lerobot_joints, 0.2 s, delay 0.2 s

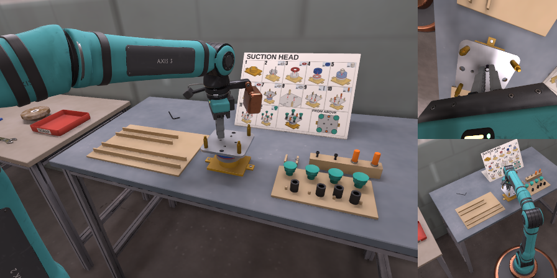R joints 7 -3 106 0 77 41, 614 -63 935, 0 0 -100, 73 68 0, 10. Camera 60 -453 1315, 68 53 -51, 58 -81 -8
{"j1.pos": 6.5, "j2.pos": -3.4, "j3.pos": 106.0, "j4.pos": 0.0, "j5.pos": 77.2, "j6.pos": 40.7, "grip.pos": 9}

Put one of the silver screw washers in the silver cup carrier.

{"j1.pos": 6.5, "j2.pos": -3.2, "j3.pos": 107.3, "j4.pos": 0.0, "j5.pos": 75.8, "j6.pos": 40.7, "grip.pos": 0}
